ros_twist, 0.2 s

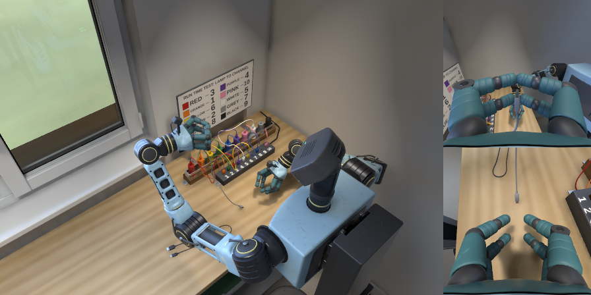R 394 -146 73, 12 69 -71, 99 -17 0, 20, tips 19 -18 131, 19 18 131, -19 19 131, -19 -19 131. L 439 75 509, -21 -98 0, -98 21 0, 0, tips 19 6 108, 19 -7 108, -19 -10 110, -19 11 109. Base. Camera -267 610 1294, 55 -45 -70, -64 -77 -2

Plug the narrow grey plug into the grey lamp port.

right_twist: {linear: {x: 0.013, y: 0.111, z: -0.010}, angular: {x: -0.38, y: -0.03, z: -0.09}}
right_gripper: {position: 0.020}
right_thumb: {thumb_x: 0.000, thumb_y: 0.000, thumb_z: 0.000}
right_index: {index_x: 0.000, index_y: 0.000, index_z: 0.000}
right_middle: {middle_x: 0.000, middle_y: 0.000, middle_z: 0.000}
right_ring: {ring_x: 0.000, ring_y: 0.000, ring_z: 0.000}
left_twist: {linear: {x: 0.000, y: 0.000, z: 0.000}, angular: {x: 0.00, y: 0.00, z: 0.00}}
left_gripper: {position: 0.000}
left_thumb: {thumb_x: 0.000, thumb_y: 0.000, thumb_z: 0.000}
left_index: {index_x: 0.000, index_y: 0.000, index_z: 0.000}
left_middle: {middle_x: 0.000, middle_y: 0.000, middle_z: 0.000}
left_ring: {ring_x: 0.000, ring_y: 0.000, ring_z: 0.000}
cmd_vel: {linear: {x: 0.000, y: 0.000}, angular: {z: 0.00}}
